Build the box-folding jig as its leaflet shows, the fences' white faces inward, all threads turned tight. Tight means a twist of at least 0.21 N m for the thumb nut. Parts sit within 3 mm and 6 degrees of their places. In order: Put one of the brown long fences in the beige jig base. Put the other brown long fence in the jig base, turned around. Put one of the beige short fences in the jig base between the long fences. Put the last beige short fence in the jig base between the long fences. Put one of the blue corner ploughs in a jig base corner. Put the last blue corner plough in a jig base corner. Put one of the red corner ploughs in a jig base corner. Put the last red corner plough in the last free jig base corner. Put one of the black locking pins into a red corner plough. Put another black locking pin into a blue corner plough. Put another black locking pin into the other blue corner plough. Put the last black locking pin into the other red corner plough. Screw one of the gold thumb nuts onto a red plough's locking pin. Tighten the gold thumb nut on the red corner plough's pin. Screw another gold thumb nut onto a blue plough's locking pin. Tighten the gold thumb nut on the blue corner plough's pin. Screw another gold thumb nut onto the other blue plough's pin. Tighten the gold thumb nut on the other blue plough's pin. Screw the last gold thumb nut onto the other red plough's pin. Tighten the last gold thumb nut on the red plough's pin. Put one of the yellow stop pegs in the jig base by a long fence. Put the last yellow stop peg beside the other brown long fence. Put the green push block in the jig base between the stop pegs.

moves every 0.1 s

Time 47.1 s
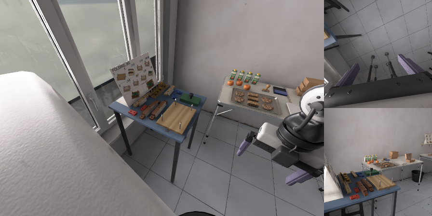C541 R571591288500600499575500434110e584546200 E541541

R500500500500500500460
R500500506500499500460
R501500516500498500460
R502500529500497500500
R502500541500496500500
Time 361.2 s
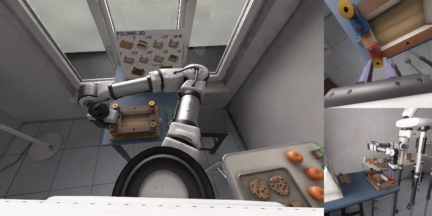C555 R440639317500600499596500474029e528579334 E501555

R499500501500553500500
R499500501500554500500
R499500501499554500500
R499500501499552500500e502505500
R499500501500539500500
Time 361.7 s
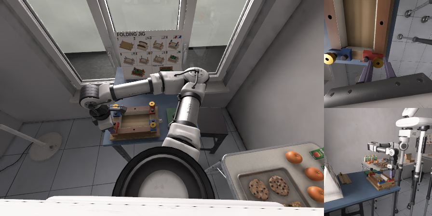C555 R440639317499600499531500405029e529580334 E501555

R499500501500525500500
R499500501500519500500
R499500501500519501500
R499500501500519501500
R499500501500518500500
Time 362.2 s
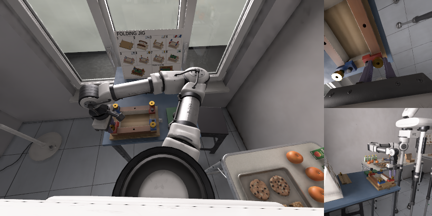C555 R440639317499600500491500400029e529580333 E501555

R499500501500518500500e500505500
R499500501500518500500
R499500501500518501500
R499500501500518501500
R499500501500518500500
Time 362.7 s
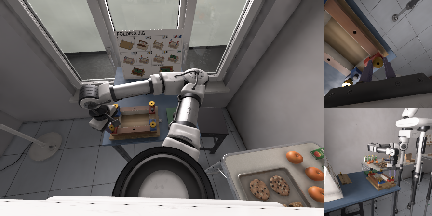C555 R440639317499600501459500409029e529582333 E501555

R499500501499518500500
R499500501500518501500
R499500501500518501500
R499500501500518500500
R500500501500518500500
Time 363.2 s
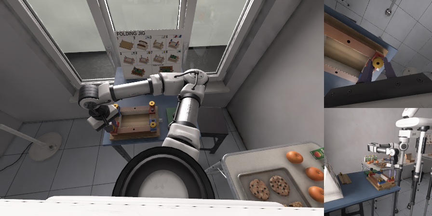C555 R439639317499600501432500427029e528582333 E501555

R500500501500519500500
R500500501500519500500e500504500
R500500501500518500500
R500500500499518500500
R501500500499518500500
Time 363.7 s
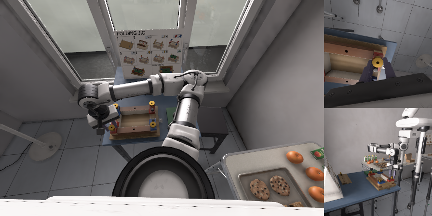C555 R439638317499600501411500455029e528583333 E501555

R500500500500517500500
R500500500500517500500
R500500500500520500500
R500500500499533500500e499508499
R500500500499544500500
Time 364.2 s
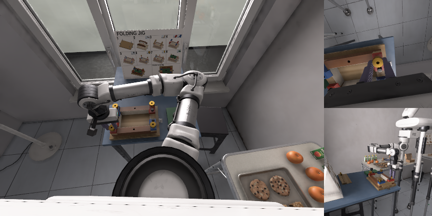C555 R440639317500600501400500495027e528585333 E501555

R500500500500500500500
hold
hold
hold
hold
R500500500500500500514
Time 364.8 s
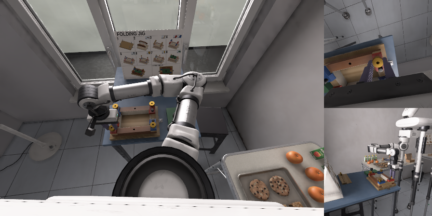C555 R440639317501600501400501495027e528585333 E501555

hold
hold
hold
hold
hold
R502489503500498500500
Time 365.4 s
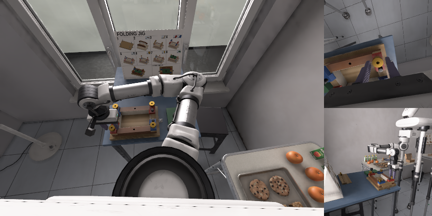C555 R440639317501600501400501495041e528585333 E501555

R507480508500495500500
R517482521500488501500
R528489534500480501500
R535495543500475500500
R537498545501473500500e536501481
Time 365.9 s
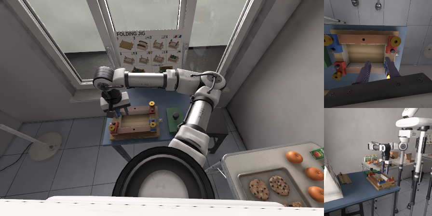C555 R453632333499600501407500463041e541581328 E501555

R537500547501472500500
R538500547501472500500
R538500547501472500500
R538500547501472500500
R538500547501472499500
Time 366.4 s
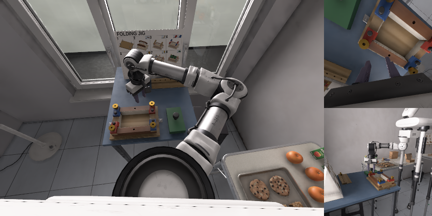C555 R474632359498600500438499421041e555580319 E501555

R538500547501472499500
R538500547500472499500
R538500547500472500500
R538500547501472500500
R538500547502472499500
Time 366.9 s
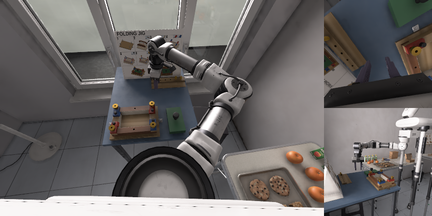C555 R496632384498600499486498401041e557578318 E501555

R538500547501472499500
R538501547501472499500
R538501548501472499500
R537501548501472499500
R535502545501473499500
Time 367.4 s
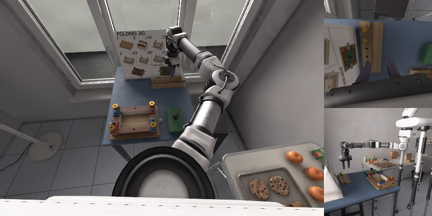C555 R517632409499600498538498407041e548576324 E501555

R532505541501476499500
R522511529502483499500
R511517516502490499500
R504515507
R500509503
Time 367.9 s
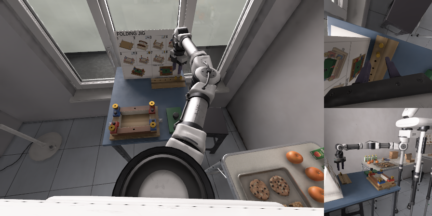C555 R526638419500600499557499418041e537578330 E501555

R499505501
hold
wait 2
R500500500500500500488
hold
hold
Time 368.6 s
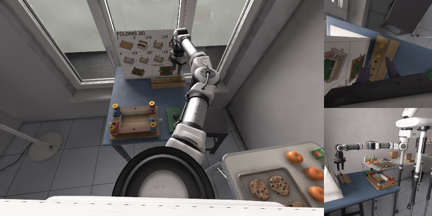C555 R526639420500600499557499418033e536578331 E501555

hold
hold
hold
R500506500
R501517499
R501525499500500499500
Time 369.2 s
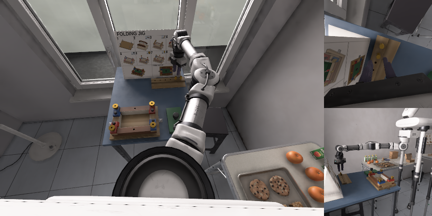C555 R526642419500600499557499418029e536580331 E501555

R501527500
R500522500
R500514500
R499507500
R499503500
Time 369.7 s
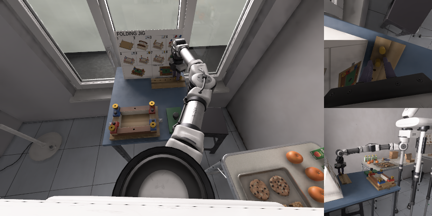C555 R526652419501600499557498418029e535585331 E501555

hold
hold
hold
R500500500500500500471
hold
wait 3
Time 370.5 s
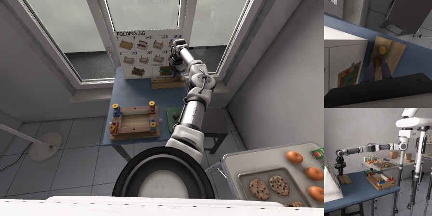C555 R526652419501600499557498418014e535585331 E501555

hold
hold
hold
R500487500
R499473499
R494460493500497500500
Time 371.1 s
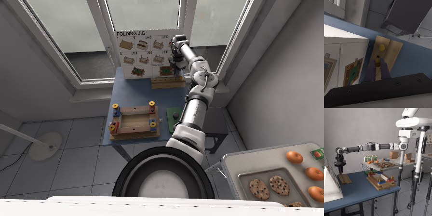C555 R525645419501600499557498418014e536582330 E501555

R486457484499493500500
R474470470499487500500e528490485
R462488457499482500500e531500482
R457498452499480500500e527503482
R457500451499479501500e520505486
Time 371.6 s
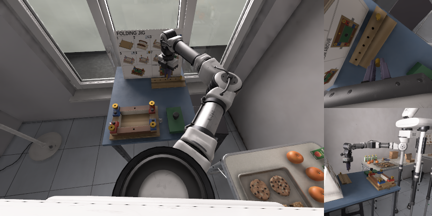C555 R508634400502600500579498438014e551577323 E501555

R456500451499479501500
R456502451499479501500
R456501452499479500500
R456501452499479500500
R456501452499479500500
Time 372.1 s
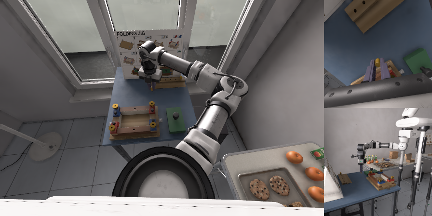C555 R484634374502600500596498473014e555578320 E501555

R456501452499479501500
R457501453499480501500
R460502456499481500500
R469506466499485500500
R480510478499490501500e489510506
